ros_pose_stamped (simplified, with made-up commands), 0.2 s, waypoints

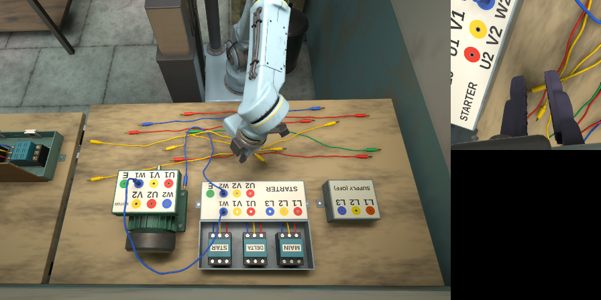R 32 -493 133, -21 -14 -97, -56 83 0, 17. Base. Camera 13 -753 779, -3 40 -92, 100 -1 -4
pose: {position: {x: 0.0323, y: -0.4935, z: 0.1334}, orientation: {x: 0.291, y: -0.948, z: 0.038, w: 0.120}}
gripper: {position: 0.0173}
base: {forward: 0.0000, left: 0.0000, turn_left: 0.000}

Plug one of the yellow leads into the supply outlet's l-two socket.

pose: {position: {x: 0.0427, y: -0.4822, z: 0.1222}, orientation: {x: 0.180, y: -0.983, z: 0.007, w: 0.031}}
base: {forward: 0.0004, left: 0.0000, turn_left: 0.000}
